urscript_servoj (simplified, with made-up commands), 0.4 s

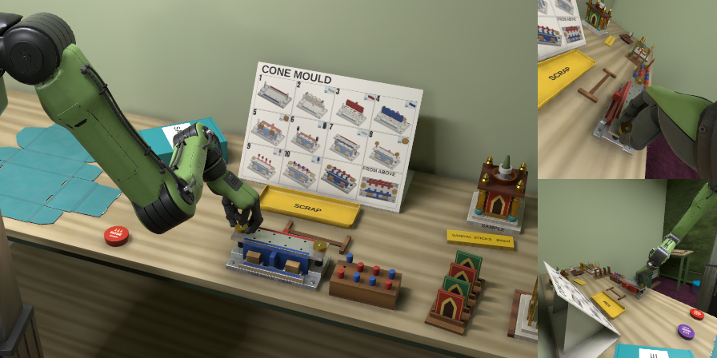R joints -10 34 96 -98 110, 317 -462 83, 1 1 -100, -30 -95 -2, 19, tips 13 29 124, 25 60 125, 5 66 126, -10 43 56. Torso joints 868. Base. Camera -1065 -649 1180, 82 7 -57, 10 -100 1
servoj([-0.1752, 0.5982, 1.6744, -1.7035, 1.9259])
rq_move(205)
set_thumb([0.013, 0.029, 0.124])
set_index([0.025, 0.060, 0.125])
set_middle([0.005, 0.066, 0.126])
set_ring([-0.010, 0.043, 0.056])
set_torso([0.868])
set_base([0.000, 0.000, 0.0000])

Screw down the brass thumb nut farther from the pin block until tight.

servoj([-0.1396, 0.5794, 1.6487, -1.7809, 2.0068])
rq_move(255)
set_thumb([0.021, 0.059, 0.113])
set_index([0.021, 0.046, 0.120])
set_middle([0.005, 0.046, 0.117])
set_ring([-0.010, 0.044, 0.056])
set_base([0.000, 0.000, -0.0006])
